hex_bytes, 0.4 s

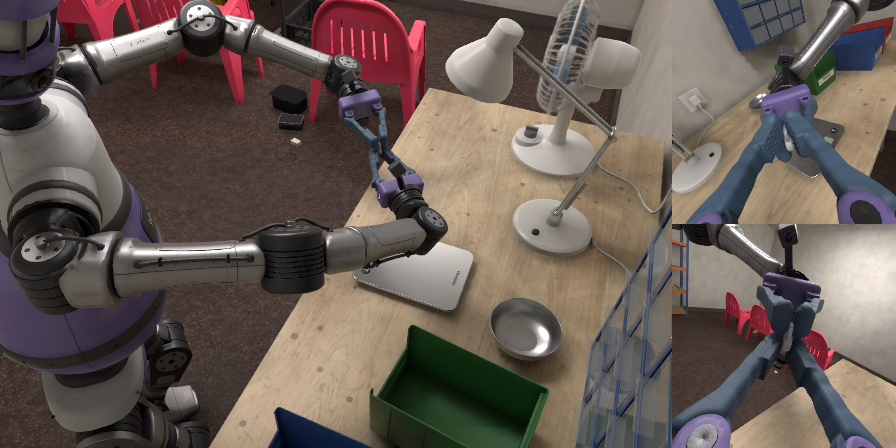R 84 739 922, -35 -12 93, 94 -1 35, 5. L 80 706 930, 33 15 -93, -94 6 -33, 2. Camera 1823, -1 71 70, 100 1 0

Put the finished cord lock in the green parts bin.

800800800800800800FFF8027F57E88038007A6FF3
